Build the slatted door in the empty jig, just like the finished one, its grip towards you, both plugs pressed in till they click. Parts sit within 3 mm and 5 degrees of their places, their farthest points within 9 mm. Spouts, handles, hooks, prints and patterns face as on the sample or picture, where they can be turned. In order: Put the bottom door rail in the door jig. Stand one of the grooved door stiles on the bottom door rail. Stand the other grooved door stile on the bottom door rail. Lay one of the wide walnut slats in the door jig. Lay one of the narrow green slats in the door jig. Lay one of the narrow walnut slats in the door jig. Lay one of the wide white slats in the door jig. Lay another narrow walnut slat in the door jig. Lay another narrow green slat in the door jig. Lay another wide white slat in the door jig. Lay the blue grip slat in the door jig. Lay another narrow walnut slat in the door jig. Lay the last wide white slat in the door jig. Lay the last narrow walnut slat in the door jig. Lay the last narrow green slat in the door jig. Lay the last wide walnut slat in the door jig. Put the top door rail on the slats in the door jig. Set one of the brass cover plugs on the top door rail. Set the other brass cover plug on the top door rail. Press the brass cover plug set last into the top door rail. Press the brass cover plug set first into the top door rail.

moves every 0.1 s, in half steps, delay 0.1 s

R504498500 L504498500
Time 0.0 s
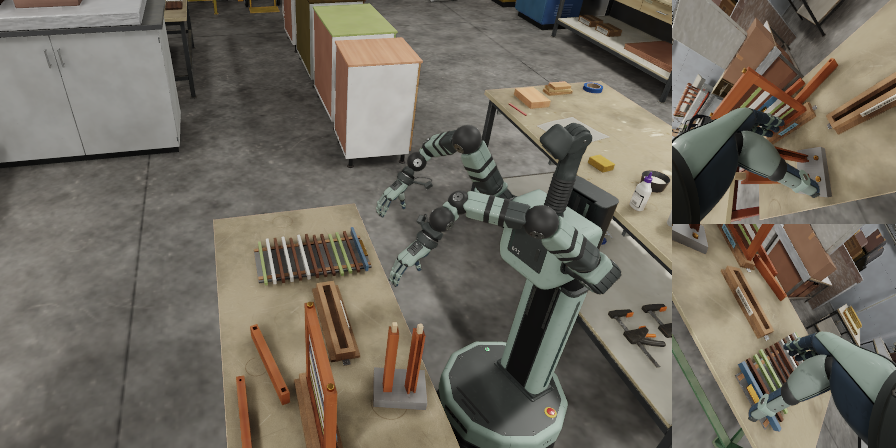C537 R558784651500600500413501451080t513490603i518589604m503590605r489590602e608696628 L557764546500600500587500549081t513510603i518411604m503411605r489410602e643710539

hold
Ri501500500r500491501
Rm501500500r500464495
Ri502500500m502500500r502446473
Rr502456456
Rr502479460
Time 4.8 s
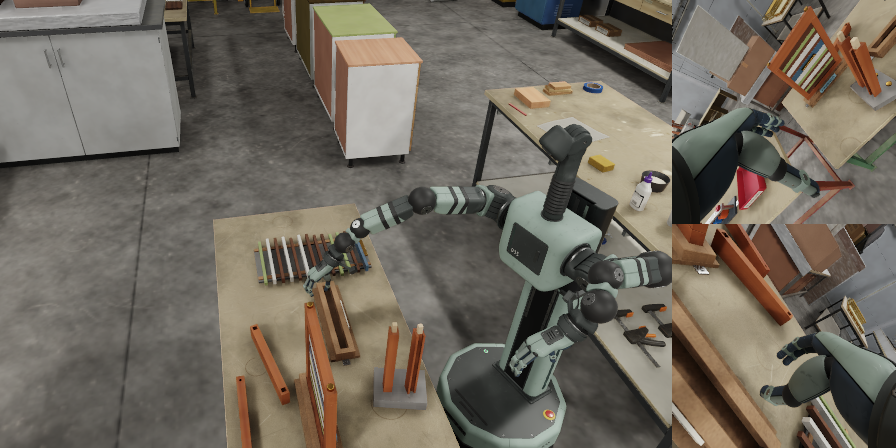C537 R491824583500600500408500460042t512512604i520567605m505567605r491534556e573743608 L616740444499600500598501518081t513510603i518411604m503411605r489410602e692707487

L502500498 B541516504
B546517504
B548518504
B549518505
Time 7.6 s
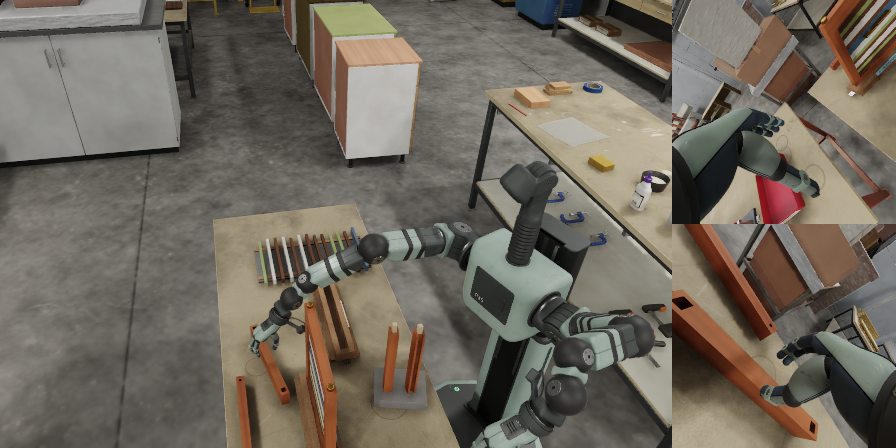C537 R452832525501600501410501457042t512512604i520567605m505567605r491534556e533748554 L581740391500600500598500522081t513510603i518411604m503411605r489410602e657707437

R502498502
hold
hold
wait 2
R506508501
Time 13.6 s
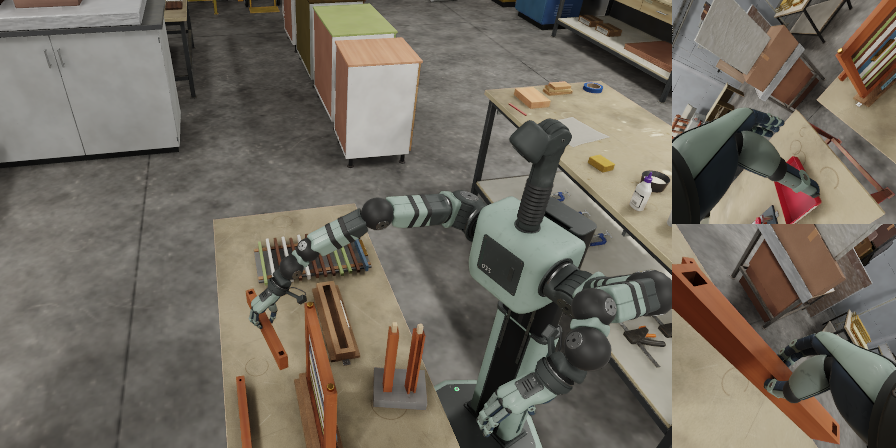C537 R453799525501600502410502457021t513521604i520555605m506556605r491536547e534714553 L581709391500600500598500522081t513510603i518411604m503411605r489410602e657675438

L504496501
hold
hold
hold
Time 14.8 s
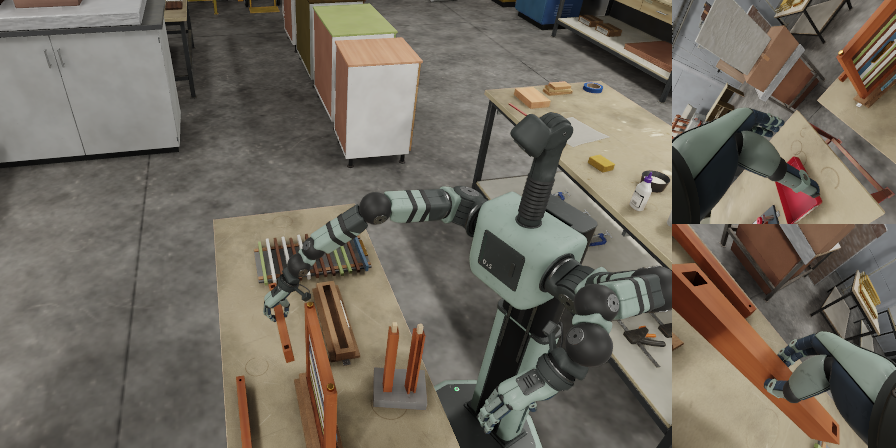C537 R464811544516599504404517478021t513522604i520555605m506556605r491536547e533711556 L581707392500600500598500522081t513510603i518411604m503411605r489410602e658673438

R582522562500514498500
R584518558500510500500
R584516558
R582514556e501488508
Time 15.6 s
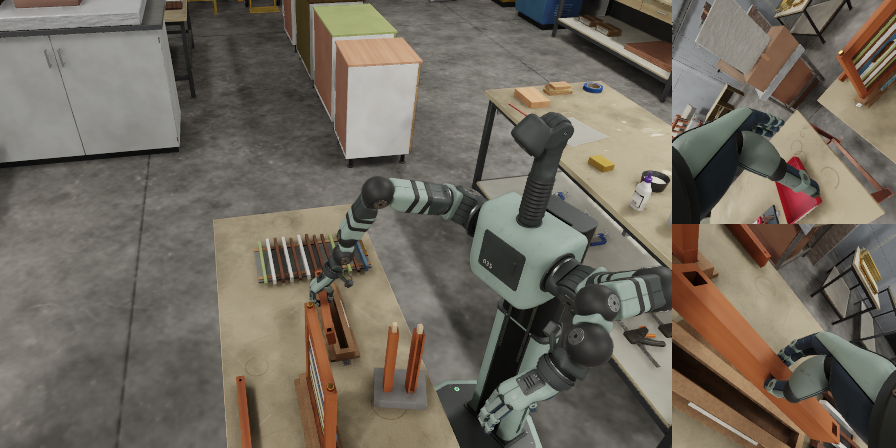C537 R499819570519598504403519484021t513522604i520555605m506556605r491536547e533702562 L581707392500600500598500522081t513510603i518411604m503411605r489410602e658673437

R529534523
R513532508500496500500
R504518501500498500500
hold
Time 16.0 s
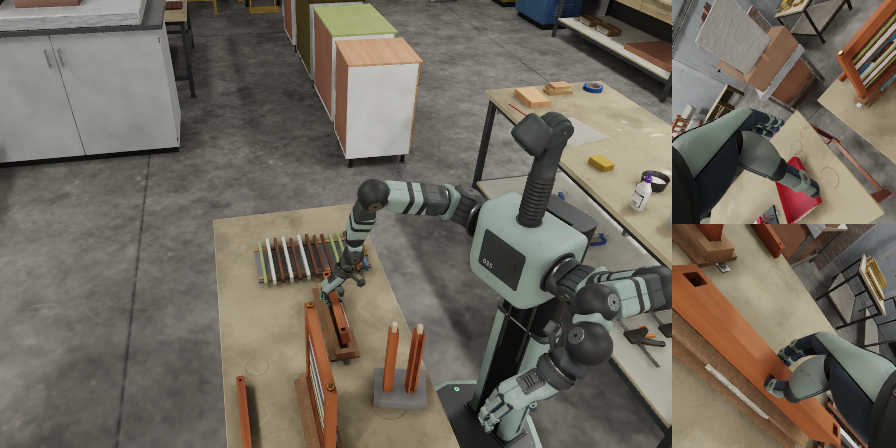C537 R506825575519598505404519479021t513522604i520555605m506556605r491536547e531708565 L581707392500600500598500522081t513510603i518411604m503411605r489410602e657673437

R502496500
hold
hold
hold
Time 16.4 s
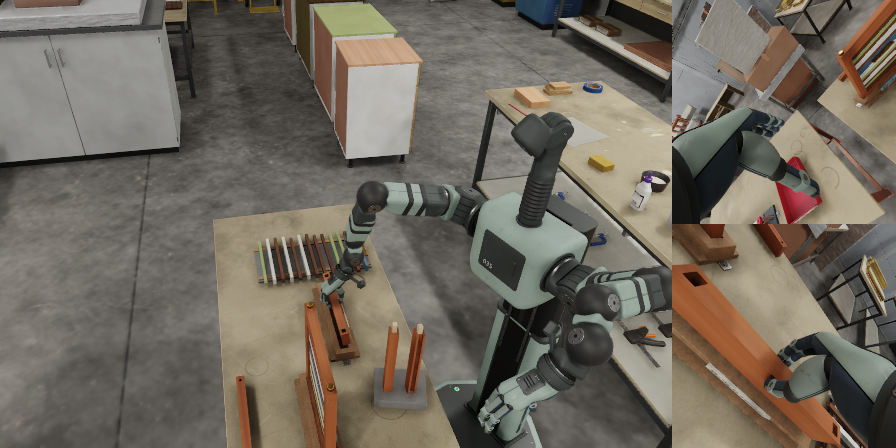C537 R506827575519598505404519478021t513522604i520555605m506556605r491536547e530709565 L581707392500600500598500522081t513510603i518411604m503411605r489410602e657673438

hold
R500504500498500500500
R500510500
R500510502
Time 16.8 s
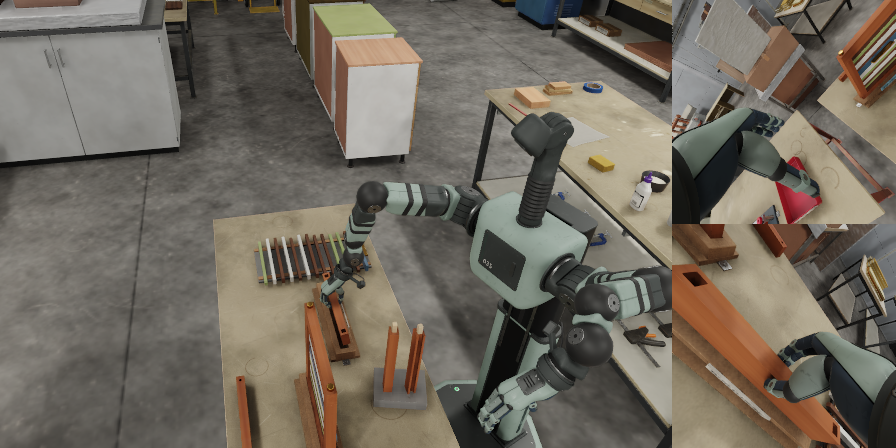C537 R506828575519598504404519478021t513522604i520555605m506556605r491536547e530709566 L581707392500600500598500522081t513510603i518411604m503411605r489410602e657673437

R500508502t502515496i499493498m499492497r500501500
R500504504
R499500506
R499500504
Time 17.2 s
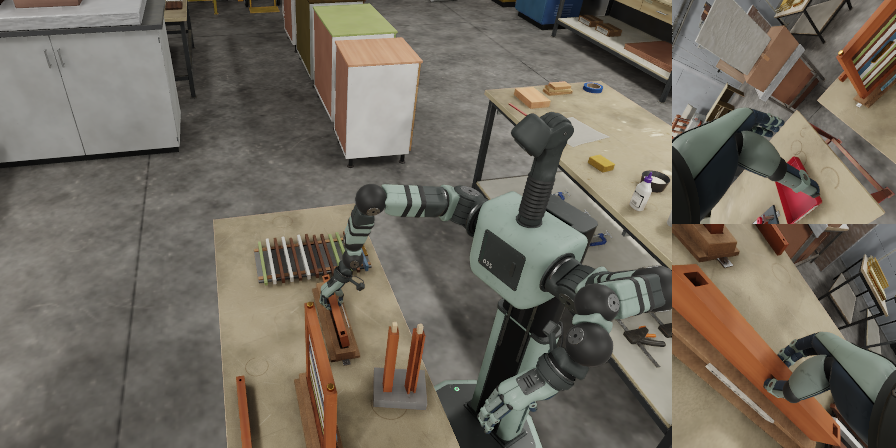C537 R506830575519598504404519478021t513521604i520555605m505555605r491536547e530712566 L581707392500600500598500522081t513510603i518411604m503411605r489410602e657673437

R500502500502500500500
R498502498
R496502497
R496500499500500502500
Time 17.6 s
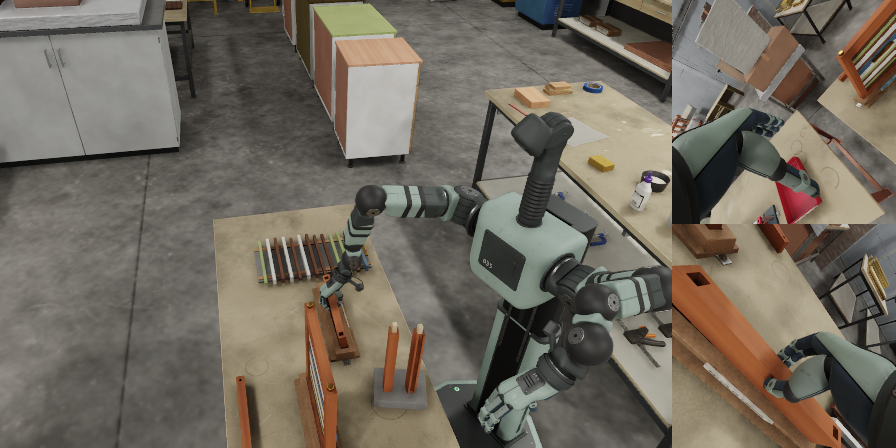C537 R505831576519598505404519478021t514521604i520555605m505555605r491537547e530713566 L581707392500600500598500522081t513510603i518411604m503411605r489410602e657673437

R498500500501500506500
R504502501498500512500
R512506502496500519500
hold
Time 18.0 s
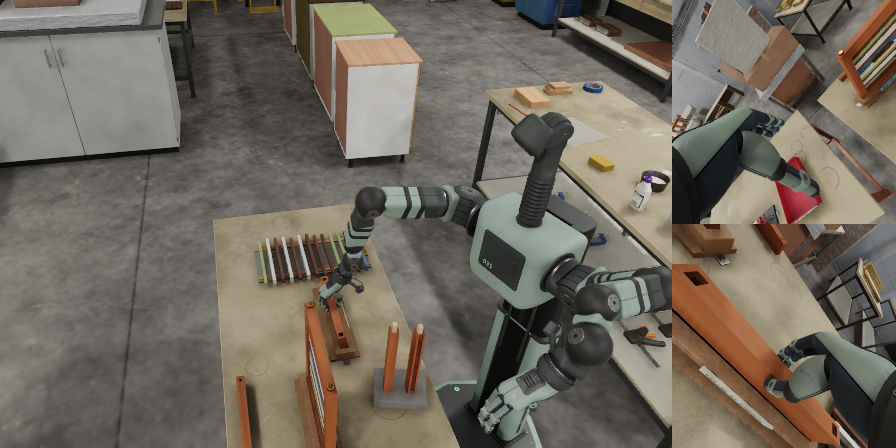C537 R504832575516599505404516478021t513521604i520555605m505555605r491537547e529714566 L581707392500600500598500522081t513510603i518411604m503411605r489410602e657673437

R504500501499500504500
hold
hold
hold
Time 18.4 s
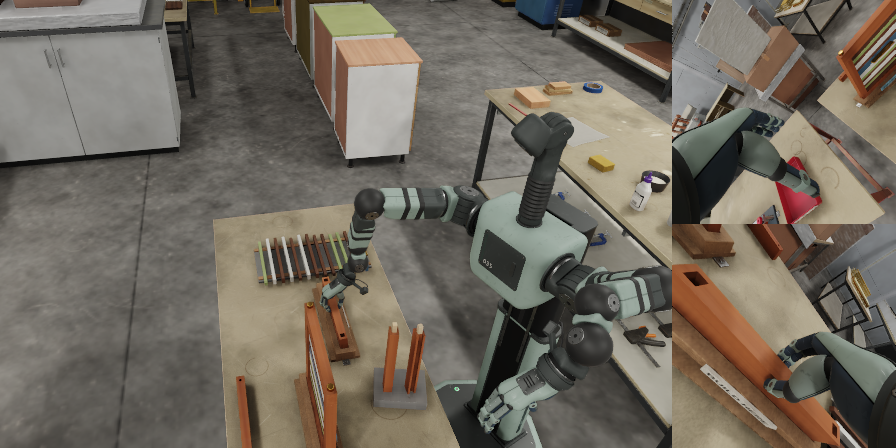C537 R505833575509600503403509478021t513521604i520555605m505555605r491537547e529716566 L581707392500600500598500522081t513510603i518411604m503411605r489410602e657673437

hold
hold
R502500500500502504500
R504502501499500506500
R506502501499500508500
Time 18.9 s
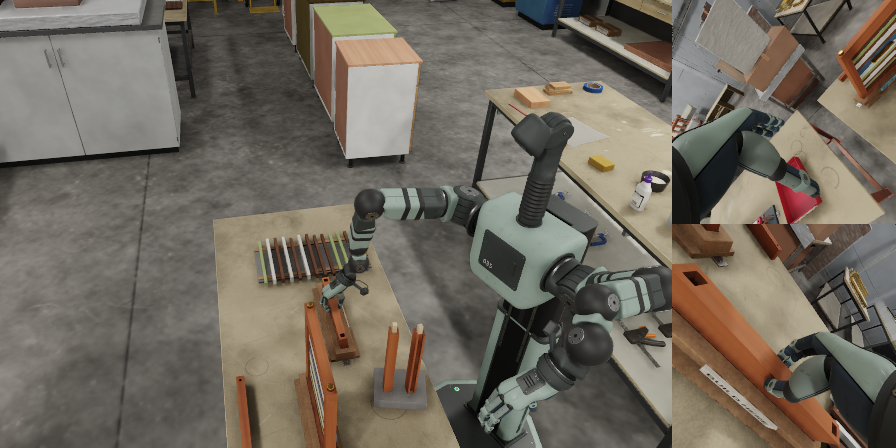C537 R505833575507600503403507478021t513521604i520555605m505555605r491537547e529716566 L581707392500600500598500522081t513510603i518411604m503411605r489410602e657673437

R506504503499500508500
R506506501499500508500
R504508501499500506500
R504512501
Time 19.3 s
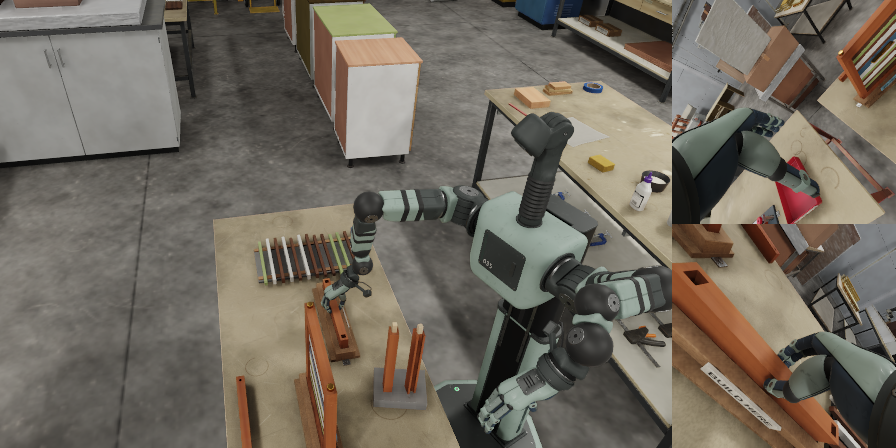C537 R506835575501600502403501478021t513521604i520555605m505555605r491537547e529719567 L581707392500600500598500522081t513510603i518411604m503411605r489410602e657673437

R502514502
R500508500
hold
R502498502
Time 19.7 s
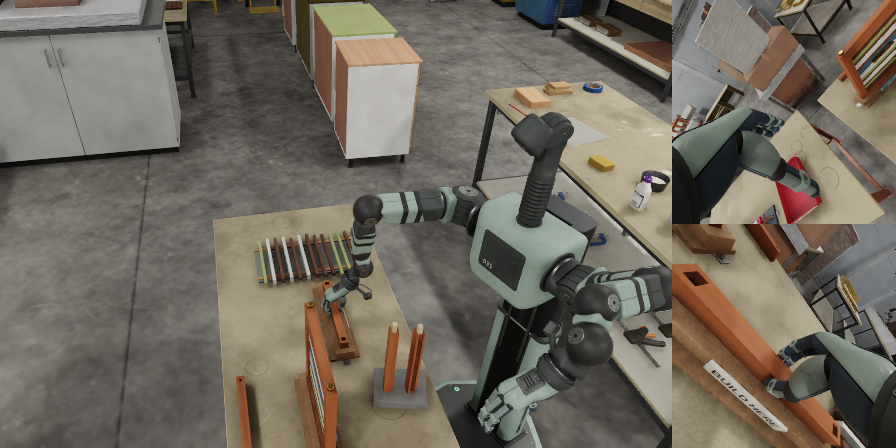C537 R506837575501600502403501478021t513521604i520555605m505555605r491537547e528722567 L581707392500600500598500522081t513510603i518411604m503411605r489410602e657673437

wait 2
R502500502t500508498i500497499m500496498
Rt500499500i500499500m500499500
Ri500501500m500501500
Rt500499500
Ri500501500m500501500
Rt500499500i500501500m500501500
Rt500495500i500506500m500506500
Rt500491500i500509500m500509500r500499504
Rt500493500m500508500
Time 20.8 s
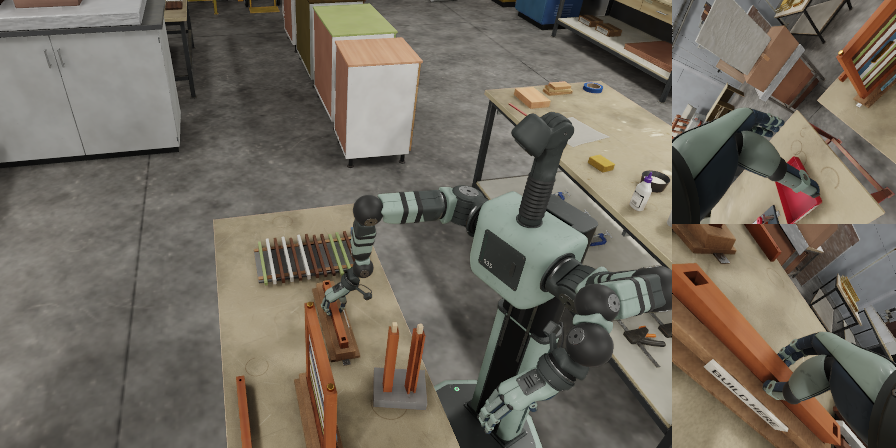C537 R506837575501600502403501478027t513518604i520558605m505558605r491537547e528722567 L581707392500600500598500522081t513510603i518411604m503411605r489410602e657673437

Rt500496500r500499504
Rr500499504
Rr500499504
Rr500499504
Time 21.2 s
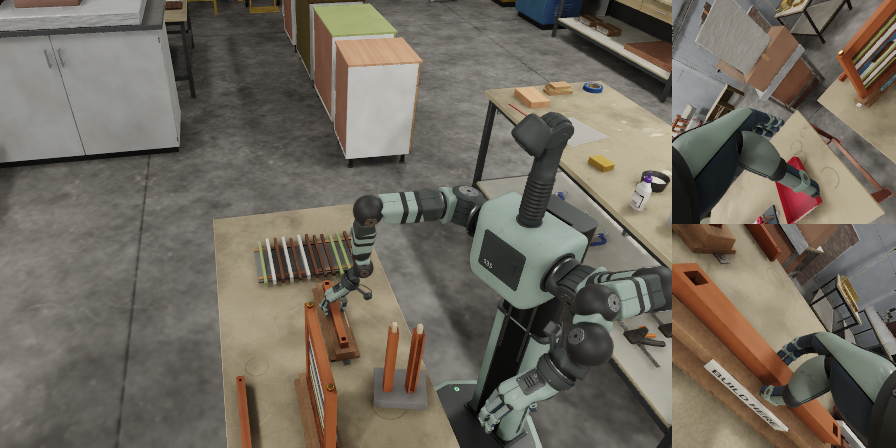C537 R506837575501600502403501478041t513512604i520566605m505566605r491535551e528722567 L581707392500600500598500522081t513510603i518411604m503411605r489410602e657673437

hold
hold
R502478502
R504458500
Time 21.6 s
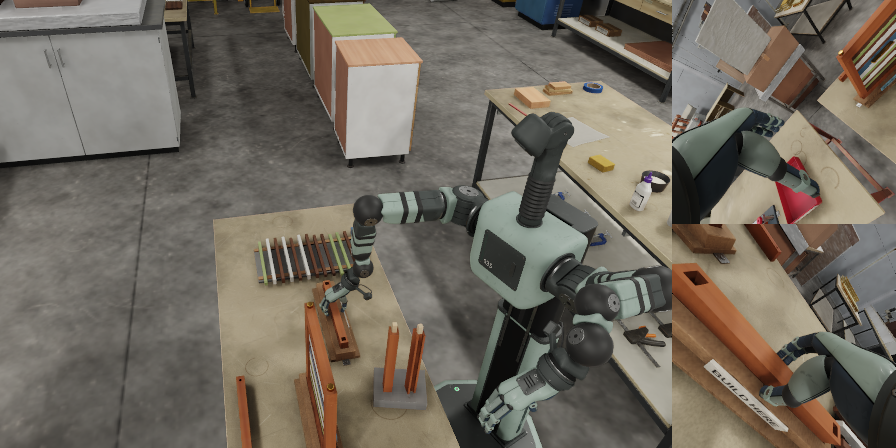C537 R506837575501600502403501478042t513511604i520566605m505566605r491534555e528722567 L581707392500600500598500522081t513510603i518411604m503411605r489410602e657673437

R514456486500504500500
R529464472500510500500
R545484454500518500500
R559500438500522500500e515494444
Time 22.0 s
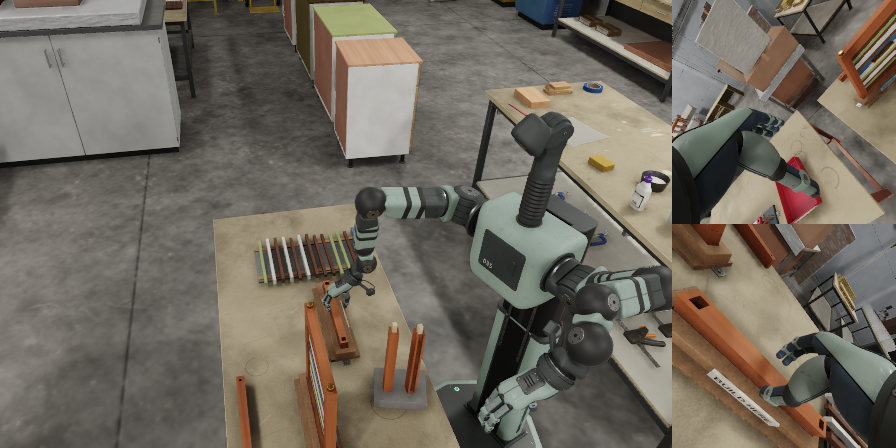C537 R509829572500600502402501481042t513511604i520566605m505566605r491534555e530713565 L581707392500600500598500522081t513510603i518411604m503411605r489410602e657673437

R564494432500524500500e523502425
R562478430500526500500e530496418
R552454433500526500500e539476423
R543434438500526500500
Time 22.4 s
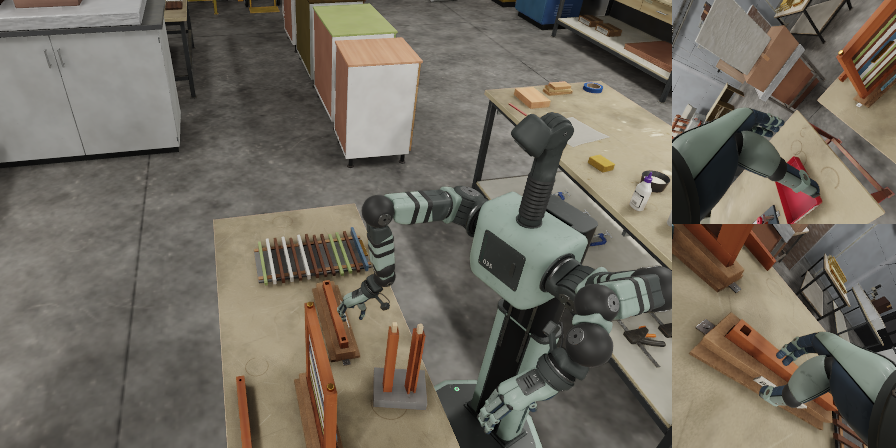C537 R523827558501600502400501498042t513511604i520566605m505566605r491534555e535711550 L581707391500600500598500522081t513510603i518411604m503411605r489410602e657673438

R537422443500522502500
R534418447500518502500
R530418446500514500500
R527420444500508498500
